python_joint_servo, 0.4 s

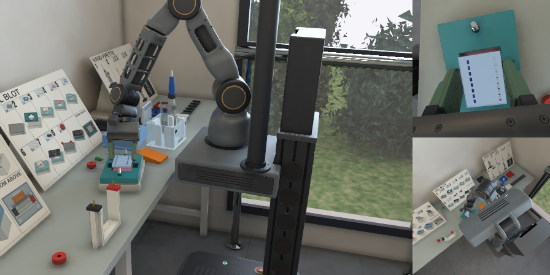R joints -22 23 131 55 37 44, 342 212 77, -15 47 -87, 94 33 1, 56. Torso joints 489. Base. Camera -199 1250 605, 24 -90 -37, -96 -27 4
arm.servo_j([-0.377, 0.402, 2.289, 0.959, 0.653, 0.769])
arm.gripper.move(0.056)
torso.move(0.489)
base.move(0.000, 0.000, 0.000)

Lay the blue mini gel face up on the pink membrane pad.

arm.servo_j([-0.385, 0.456, 2.287, 1.035, 0.628, 0.687])
arm.gripper.move(0.054)
